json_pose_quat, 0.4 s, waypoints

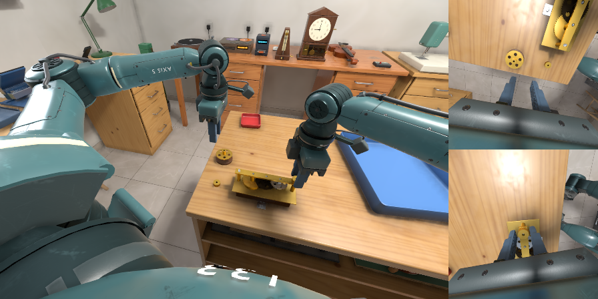R 448 87 88, 0 0 -100, -85 -52 0, 28. L 419 337 130, -1 1 -100, -91 -40 0, 31. Base. Head 38 42. Camera 95 51 454, 59 46 -67, 61 -79 0
{"right": {"position": [0.448, 0.087, 0.088], "rotation": [0.002, 0.872, -0.489, 0.000], "gripper": 0.028}, "left": {"position": [0.419, 0.337, 0.130], "rotation": [0.001, -0.838, 0.546, 0.004], "gripper": 0.031}, "base": [0.000, 0.000, 0.000], "head": [0.661, 0.729]}

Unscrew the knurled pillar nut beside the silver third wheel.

{"right": {"position": [0.448, 0.087, 0.087], "rotation": [0.001, 0.572, -0.820, -0.001]}, "head": [0.659, 0.729]}
